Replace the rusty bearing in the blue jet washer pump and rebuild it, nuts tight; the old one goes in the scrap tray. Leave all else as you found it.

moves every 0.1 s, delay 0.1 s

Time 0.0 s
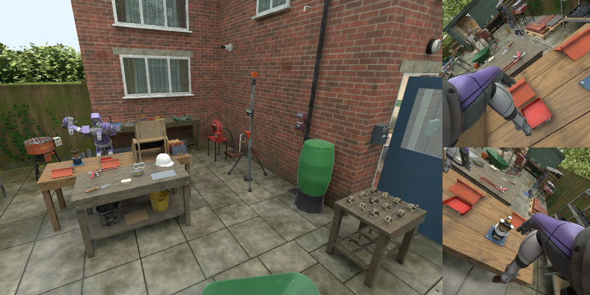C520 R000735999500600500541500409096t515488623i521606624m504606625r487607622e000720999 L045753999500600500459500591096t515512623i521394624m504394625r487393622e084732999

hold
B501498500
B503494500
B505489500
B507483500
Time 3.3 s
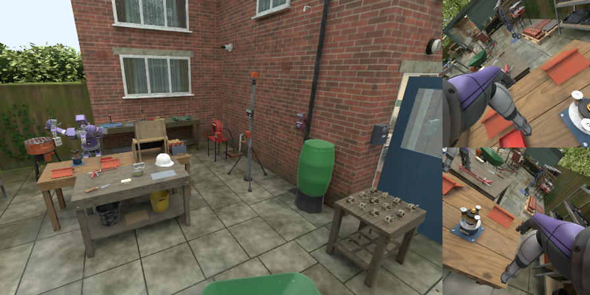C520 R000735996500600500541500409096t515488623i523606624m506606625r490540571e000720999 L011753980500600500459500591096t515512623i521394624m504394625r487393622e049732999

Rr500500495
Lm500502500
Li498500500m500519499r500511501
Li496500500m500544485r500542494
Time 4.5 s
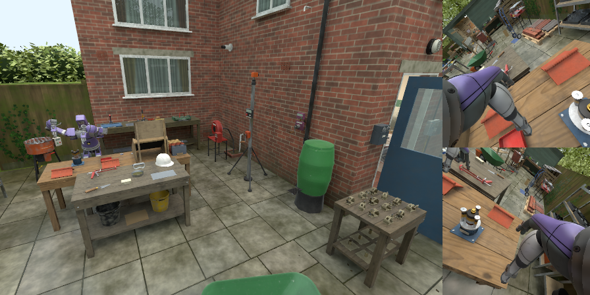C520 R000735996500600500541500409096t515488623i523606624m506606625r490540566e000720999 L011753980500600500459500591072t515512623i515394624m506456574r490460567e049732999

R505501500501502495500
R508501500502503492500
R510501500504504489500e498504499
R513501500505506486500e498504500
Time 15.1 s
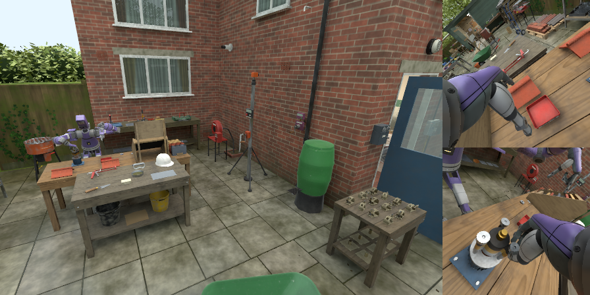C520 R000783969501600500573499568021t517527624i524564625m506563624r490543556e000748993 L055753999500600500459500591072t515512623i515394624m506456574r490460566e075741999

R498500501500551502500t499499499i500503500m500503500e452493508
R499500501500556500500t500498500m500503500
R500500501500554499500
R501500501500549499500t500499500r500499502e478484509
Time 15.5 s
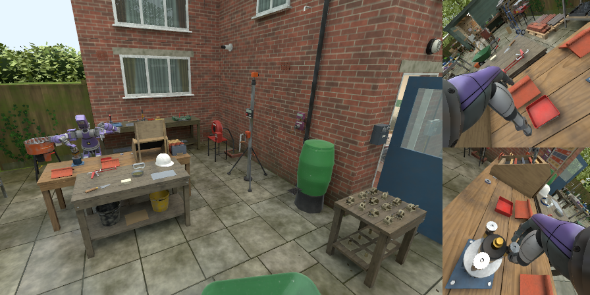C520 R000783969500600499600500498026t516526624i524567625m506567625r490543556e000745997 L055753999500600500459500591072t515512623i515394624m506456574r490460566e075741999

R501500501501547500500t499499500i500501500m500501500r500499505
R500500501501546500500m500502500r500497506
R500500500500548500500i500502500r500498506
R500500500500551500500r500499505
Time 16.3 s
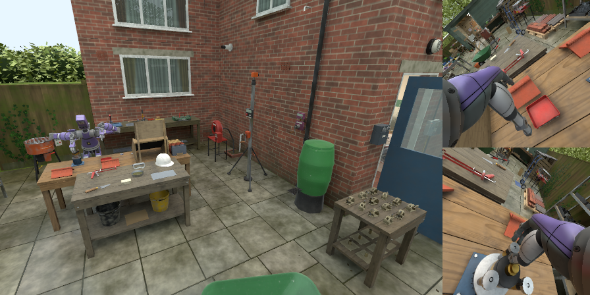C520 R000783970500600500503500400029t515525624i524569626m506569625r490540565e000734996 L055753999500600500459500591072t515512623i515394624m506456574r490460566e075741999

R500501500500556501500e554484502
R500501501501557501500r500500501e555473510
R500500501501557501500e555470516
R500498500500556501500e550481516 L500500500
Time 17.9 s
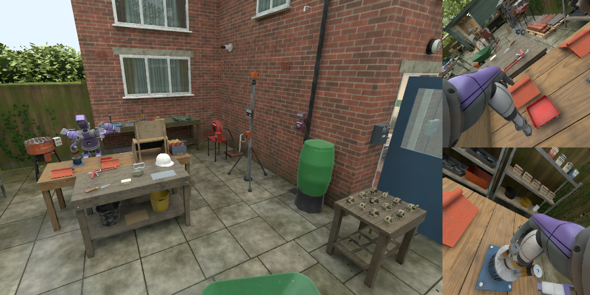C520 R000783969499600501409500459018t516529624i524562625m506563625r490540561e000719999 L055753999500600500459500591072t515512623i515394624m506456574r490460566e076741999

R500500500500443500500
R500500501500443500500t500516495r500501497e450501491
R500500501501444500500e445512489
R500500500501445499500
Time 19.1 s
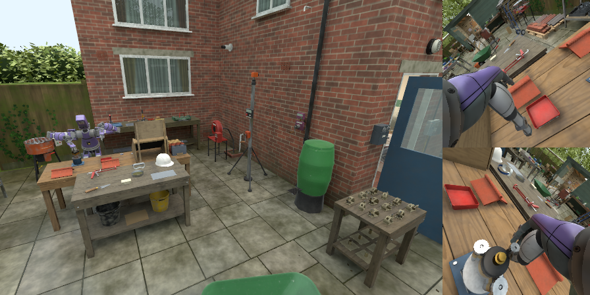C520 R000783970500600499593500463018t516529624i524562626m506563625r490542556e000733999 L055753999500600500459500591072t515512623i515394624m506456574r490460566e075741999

R500499499500453500500e514542486
R500500499500449500500
R500500500500445500500t500513497i499493498m500494498r500501499
R500500500500444501500t500505499i499497499m500498499r500501500
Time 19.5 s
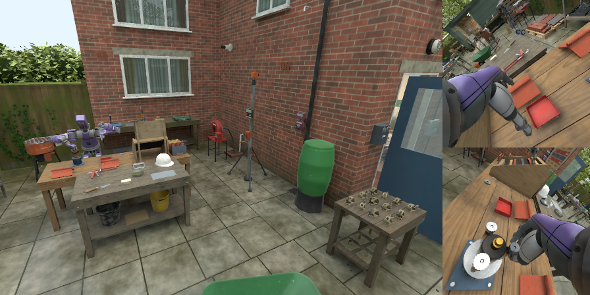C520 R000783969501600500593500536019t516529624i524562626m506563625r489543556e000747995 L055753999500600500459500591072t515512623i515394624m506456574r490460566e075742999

R500500500500448501500t500499500i499500500m500501500r500499500
R500500501500484501500i500501500m500501500r500499501e516497499
R500500501500527501500t499498500i500501500m500502500
R498500500499551501500t499499500i500502500m500503500
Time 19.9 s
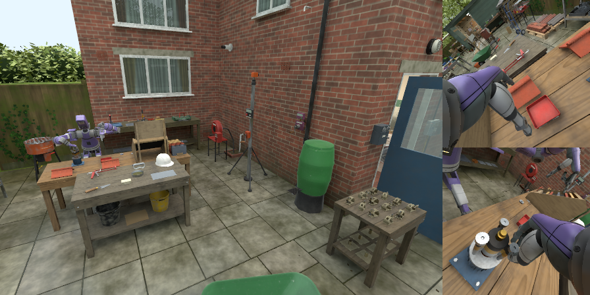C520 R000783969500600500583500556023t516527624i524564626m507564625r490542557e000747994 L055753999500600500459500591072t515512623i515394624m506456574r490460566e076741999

R499501500500557501500t500497500i500503500m500503500e453490511
R501500501500554500500t500499500m500502500
R501500501500550499500
R500500501500547500500i500503499m500501500r500499504
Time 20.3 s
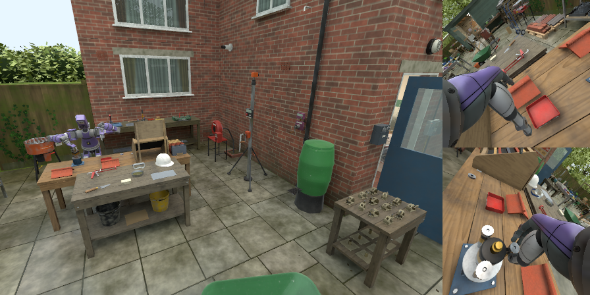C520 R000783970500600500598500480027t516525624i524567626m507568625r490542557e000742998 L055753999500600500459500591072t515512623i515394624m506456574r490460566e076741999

R500500500500546500500i499502499m500501500r500498506e498482504
R501500500500548500500r501498506
R501500500500551500500t499499500r500499505
R501499500500554500500
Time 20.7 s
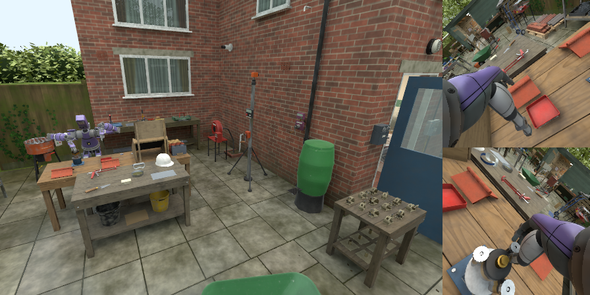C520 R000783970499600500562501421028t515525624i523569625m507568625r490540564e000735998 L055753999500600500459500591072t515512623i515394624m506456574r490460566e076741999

R500500500500557500500r500500502
R500501500500558500500
R500500500499557501500
R501500500500556501500e554485502
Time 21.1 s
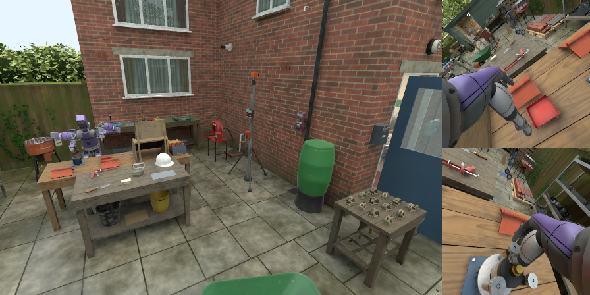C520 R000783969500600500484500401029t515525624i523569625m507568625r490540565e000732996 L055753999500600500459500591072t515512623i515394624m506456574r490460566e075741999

R501501501501558501500e556473510
R500500501500558501500e555473515
R500499501500556501500r500500501e550484515
R500499500500556501500t500503500i500498500m500497500e543499512
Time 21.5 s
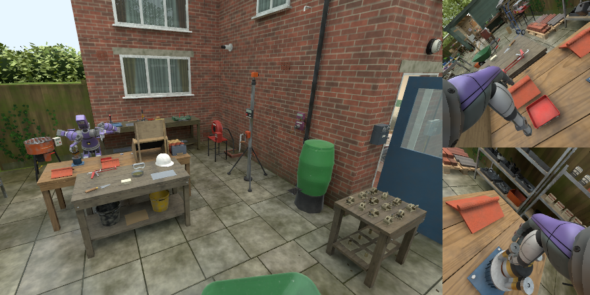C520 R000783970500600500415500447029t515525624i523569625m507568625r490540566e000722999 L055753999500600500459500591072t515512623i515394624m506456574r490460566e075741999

R500499500500556500500t500504500i500496500m500495500
R500501500500550500500e532512506
R500501500500530500500t500504500i500496500m500495500
R500499500500511500500t501499500i500496500
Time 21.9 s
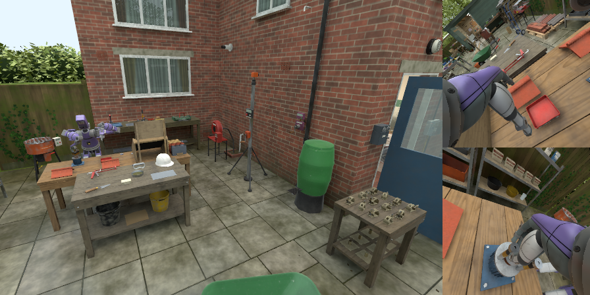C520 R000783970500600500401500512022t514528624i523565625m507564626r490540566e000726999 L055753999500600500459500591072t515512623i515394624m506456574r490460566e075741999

R500500500m499500500
Rt501504499i500501500m500498499
Rt501511498i499498499m500495498r500501498
Rt501513497i499496498m500493497r500500497
Ri499494498r500500497
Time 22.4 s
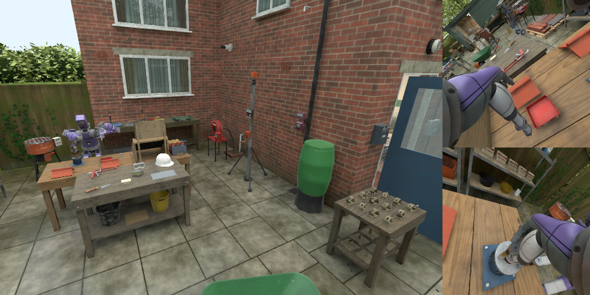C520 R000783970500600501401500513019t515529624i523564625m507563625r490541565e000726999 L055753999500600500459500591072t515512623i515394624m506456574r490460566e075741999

R500500500500485500500m499493497r500500497e494490502
R500500500500463500500t501511497r500500497
R499499500499449500500r500500497
R499499499500445500500t500513496i499493498m500492497r500500497e465478499
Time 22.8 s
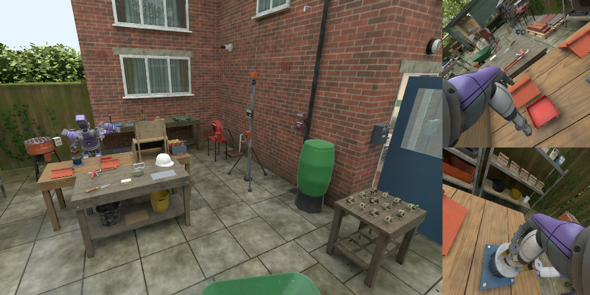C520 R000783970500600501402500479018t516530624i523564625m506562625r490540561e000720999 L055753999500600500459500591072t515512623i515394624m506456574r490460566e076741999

R500500499500443500500t500515495r500501497
R500500500500445500500t500516495r500501497e455494494
R500500500501445500500e447511488
R500500500500444500500r500501498
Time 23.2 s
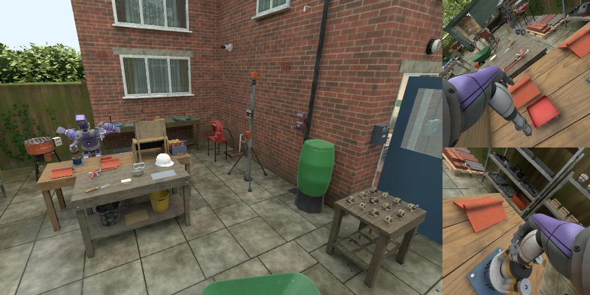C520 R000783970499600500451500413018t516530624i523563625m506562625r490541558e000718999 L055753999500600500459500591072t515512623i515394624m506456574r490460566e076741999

R500500500500445499500
R500499500500444500500
R500500500500446500500e454516502
R500500500500448500500
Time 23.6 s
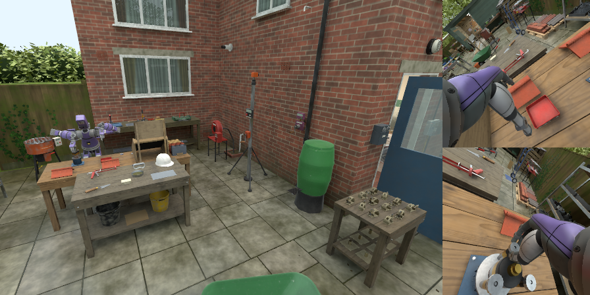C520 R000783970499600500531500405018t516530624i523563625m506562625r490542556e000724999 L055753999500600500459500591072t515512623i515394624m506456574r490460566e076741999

R500500500501449499500
R500500500501453499500
R500500500500455500500
R501499500499454500500e501526493
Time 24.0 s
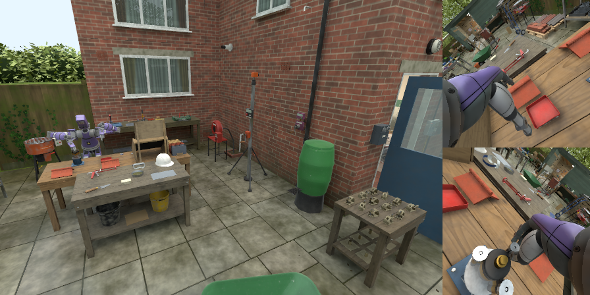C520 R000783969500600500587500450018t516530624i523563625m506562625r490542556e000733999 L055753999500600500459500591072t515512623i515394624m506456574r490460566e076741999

R501499500499453500500t499515496m500492497r500501500e509537489
R500500500500450500500
R500500500500447500500
R501500501500444500500t499508498i500496499m500496498
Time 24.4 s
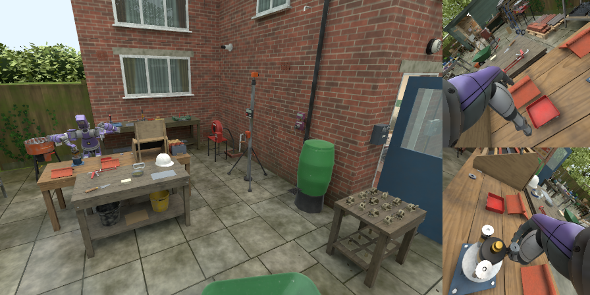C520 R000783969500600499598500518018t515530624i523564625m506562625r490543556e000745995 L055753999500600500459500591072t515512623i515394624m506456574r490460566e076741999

R500500501500443500500t500499500i500499500m500499500r500499500
Rt500499500i500501500m500501500
R500500501500512501500t500498500i500502500m500501500
R499500500500544502500t499499500i500503500m500503500e458496506
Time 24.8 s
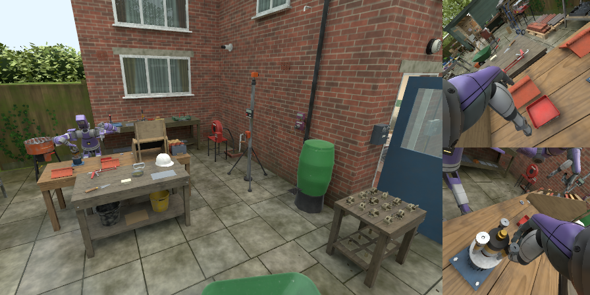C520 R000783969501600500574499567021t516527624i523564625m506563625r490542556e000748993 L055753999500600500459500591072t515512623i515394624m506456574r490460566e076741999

R499500500500554501500t500498500i500503500m500503500
R500500500500554500500
R501500501500552499500i499500500m500502500e470483511
R500500501500547500500i500500501m500503500r500499505
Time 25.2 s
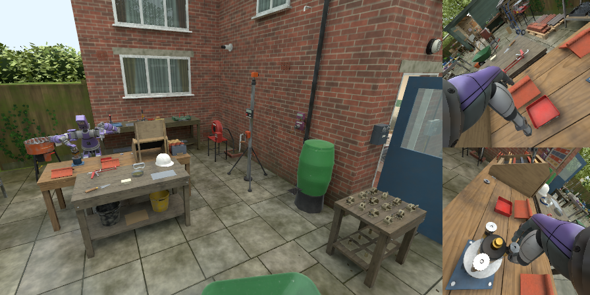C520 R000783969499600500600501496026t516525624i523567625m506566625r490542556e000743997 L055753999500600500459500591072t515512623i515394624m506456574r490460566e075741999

R500500501500546500500i500501500
R500501501500547500500t499500500i501501500r500500506
R501500500500550500500r500499505
R501499499500554500500i500501500r500499504
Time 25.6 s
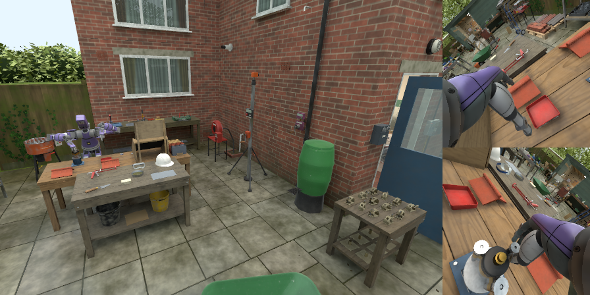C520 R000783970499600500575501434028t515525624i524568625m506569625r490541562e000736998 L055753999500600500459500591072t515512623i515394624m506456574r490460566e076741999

R501499499499557500500r500499503
R501500500499557500500t501499500
R500500500500557500500e551488496
R500501500500557501500e554489499
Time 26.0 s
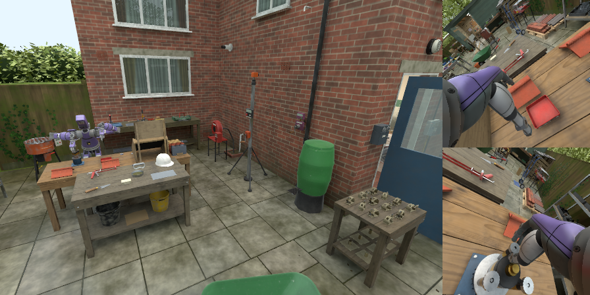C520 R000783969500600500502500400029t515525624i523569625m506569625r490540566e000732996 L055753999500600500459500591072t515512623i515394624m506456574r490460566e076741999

R500500501500557501500e555480506
R500501501501557501500e554472514
R500499500500557501500e553474518
R500498500500556501500t500501500m500499500e547493513
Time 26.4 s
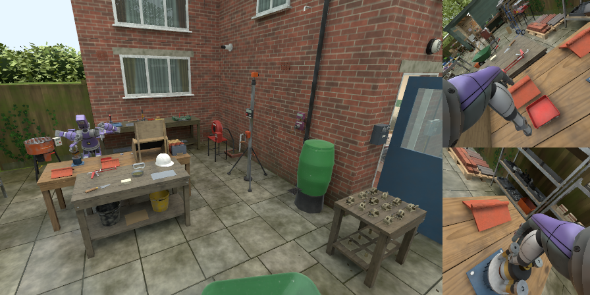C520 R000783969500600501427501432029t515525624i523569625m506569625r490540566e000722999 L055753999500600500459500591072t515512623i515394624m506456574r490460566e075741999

R500499500500557500500t500505500i500496500m500495500
R500502500500555500500e535513507
R500501500500540500500t500504500i500496500m500495500
R501498500t500499500i500496500m500496500e510501504
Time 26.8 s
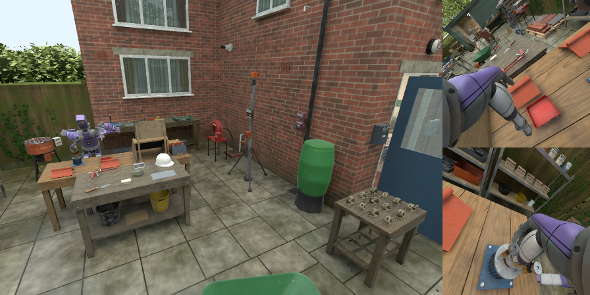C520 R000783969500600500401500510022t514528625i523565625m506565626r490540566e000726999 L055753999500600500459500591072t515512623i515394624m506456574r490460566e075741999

R500499500500503500500i500496500m500499500e503499502
Rt501503499i501500500m500499499e501499501
Rt501510498i500498499m500495498r500500499
Rt502514497i499495498m500493497r500500497
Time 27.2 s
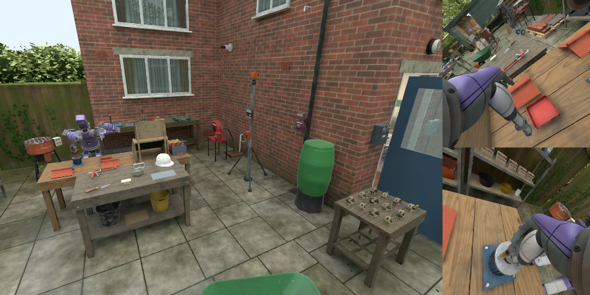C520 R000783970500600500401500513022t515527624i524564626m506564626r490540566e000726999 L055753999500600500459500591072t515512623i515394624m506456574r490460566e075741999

Rt501512497
R499500500500493500500t501512497i499494498m500493497r500500497
R499500500500472500500r500500497
R500500500500453500500i499494498e476477501
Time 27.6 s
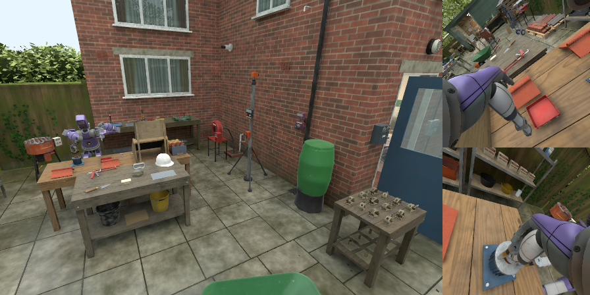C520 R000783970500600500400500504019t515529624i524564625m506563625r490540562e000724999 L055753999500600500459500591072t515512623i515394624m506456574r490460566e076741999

R500500499500446500500t501514496i499493498m500493497r500500497
R500500499500444500500t501516495m500492497r500501497
R500500500500444500500t501517495i499492498
R500500500500444500500r500501498e450504490
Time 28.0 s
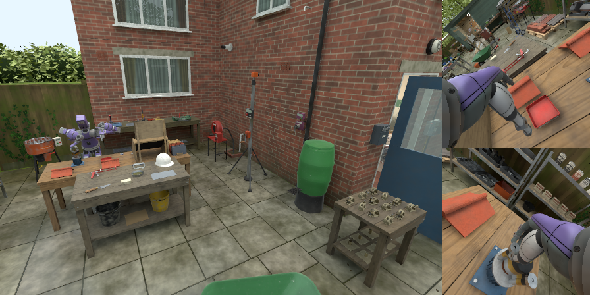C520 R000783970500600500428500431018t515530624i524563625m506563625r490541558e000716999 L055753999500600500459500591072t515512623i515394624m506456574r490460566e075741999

R500500500500444500500r500501498e445515488
R500500499500444500500t500516495
R500500500500444500500
R500500500501445500500r500501499e451514502
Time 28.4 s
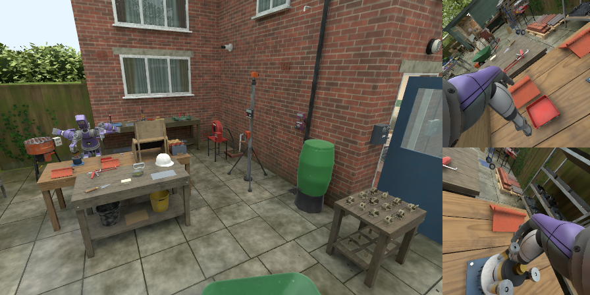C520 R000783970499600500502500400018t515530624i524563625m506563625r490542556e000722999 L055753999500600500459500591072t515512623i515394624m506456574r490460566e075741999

R500500500501446500500
R500500500500448499500
R500500500500452499500
R501500500500453499500e487517499
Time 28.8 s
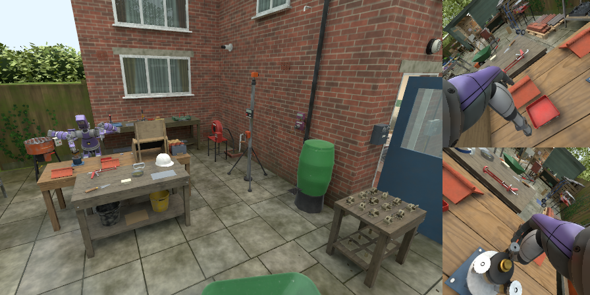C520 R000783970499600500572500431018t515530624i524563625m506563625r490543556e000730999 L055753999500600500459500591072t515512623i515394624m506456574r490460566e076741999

R501500500500454500500e497522495
R501500500500453500500e505536490
R501500500500451500500e517540487 Le500500500
R500500500500448500500
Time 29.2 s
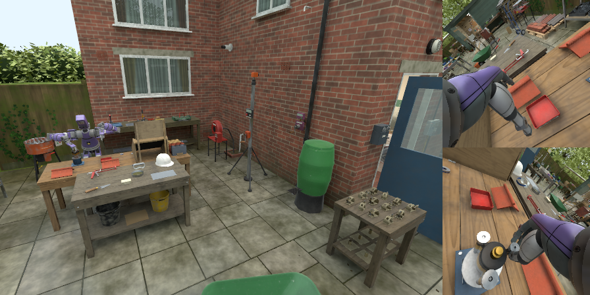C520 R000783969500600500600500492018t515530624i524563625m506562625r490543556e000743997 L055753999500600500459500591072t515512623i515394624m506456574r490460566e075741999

R500500501500445500500t500512497i499495499m500495498
R501500501500444500500t500503499i500498499m500498499
R501500501500454500500t500499500i500501500m500501500
R500500501499494501500t500499500i500501500e507498499
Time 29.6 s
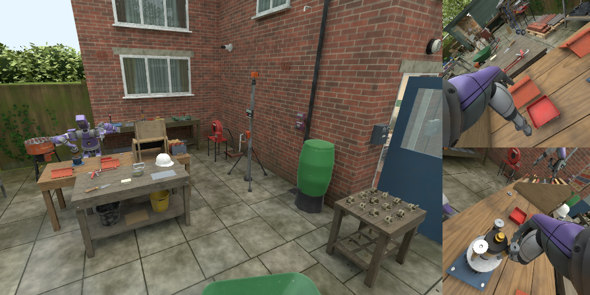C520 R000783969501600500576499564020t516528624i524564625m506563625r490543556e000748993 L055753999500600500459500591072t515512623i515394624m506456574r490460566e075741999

R500500501499533501500t499499500i500502500m500503500
R498500500499553501500t499499500i500503500m500503500e449493509
R499501501500556500500t500498500i500503500m500503500
R500500501500552500500m500502500
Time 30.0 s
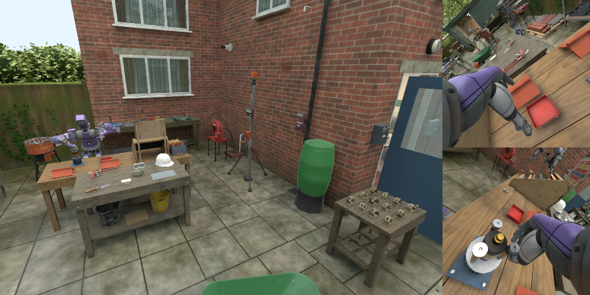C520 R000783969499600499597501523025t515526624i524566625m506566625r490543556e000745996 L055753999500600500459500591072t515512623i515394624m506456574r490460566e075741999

R501499501500548499500m500502500r500500501e479483509
R500499500500547499500i500501500m500502500r500499505
R500500500500547499500r500497506
R500500500500549500500r500497507
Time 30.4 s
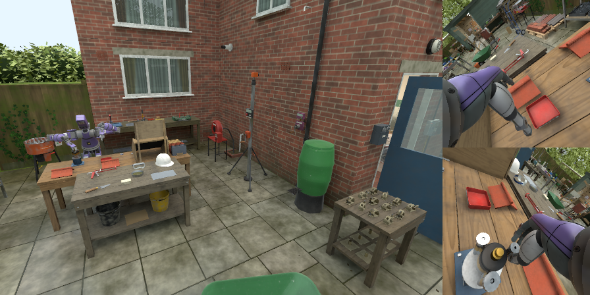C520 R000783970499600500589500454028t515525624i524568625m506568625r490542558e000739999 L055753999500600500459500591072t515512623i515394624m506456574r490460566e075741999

R501500500500553500500r500499505
R501500500500555500500r500500504
R501500500500556500500
R501500500500556501500e550486495
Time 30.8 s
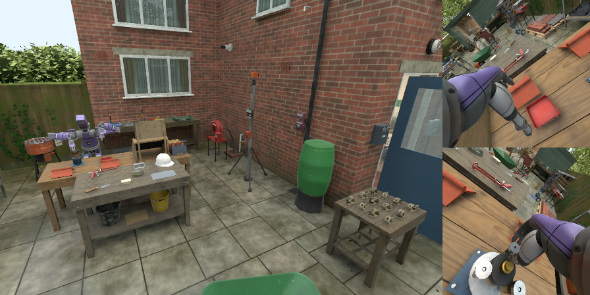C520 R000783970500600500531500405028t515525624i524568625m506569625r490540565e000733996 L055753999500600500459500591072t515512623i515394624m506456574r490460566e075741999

R500500500500557501500
R500500501500557501500e554484503
R500501501501557501500e555474511
R500500500500558502500e555472517
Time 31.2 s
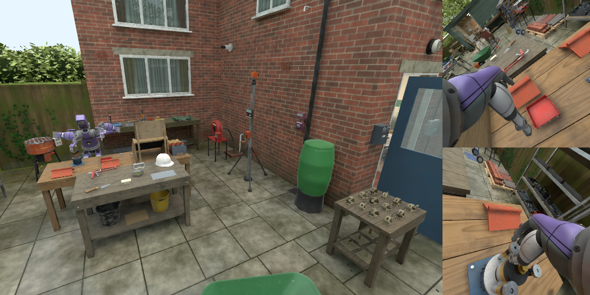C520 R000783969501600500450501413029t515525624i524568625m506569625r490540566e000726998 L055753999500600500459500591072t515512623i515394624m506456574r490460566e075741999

R500499500500556501500e550486515
R501499500500557500500t500505500i500496500m500496500
R500500500500556500500m500495500e537512507
R500501501500548501500t500505500i500495500m500495500e531510508
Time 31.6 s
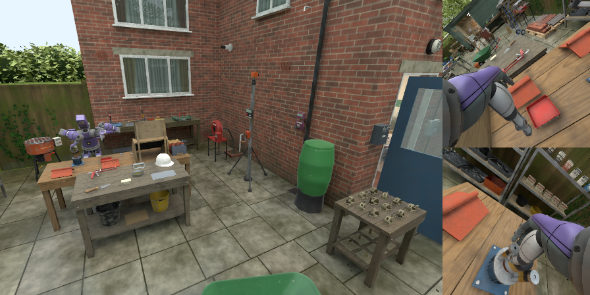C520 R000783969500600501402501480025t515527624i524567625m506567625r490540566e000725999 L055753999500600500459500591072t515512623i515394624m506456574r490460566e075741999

R500499500500525501500t500500499i500495500m500495500
R500500500500507500500t501503499i499499500m500499499
Rt501510497i499497499m500497498r500500499
R500500500t502517496i498495498m500494497r500500497
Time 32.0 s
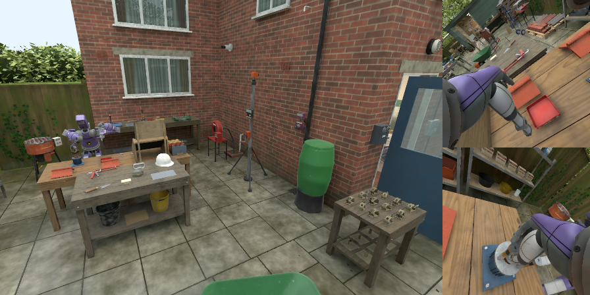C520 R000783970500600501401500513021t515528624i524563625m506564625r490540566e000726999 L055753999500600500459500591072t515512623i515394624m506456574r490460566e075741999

R500500500500491500500t502518495i499493497m500493497e496492502
R499499500500470500500r500500497
R499499500500452500500t501516495m500493497r500500497
R499499500500445500500e467478499
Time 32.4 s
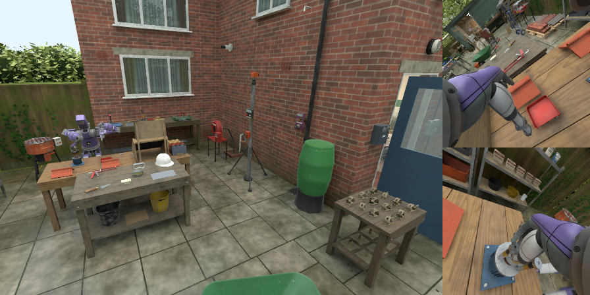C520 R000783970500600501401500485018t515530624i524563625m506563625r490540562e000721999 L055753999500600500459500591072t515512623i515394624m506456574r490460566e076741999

R499499499500443500500r500500497
R499500499500444500500e455492494
R500500500500444500500r500501497e448506489
R500499499500444499500
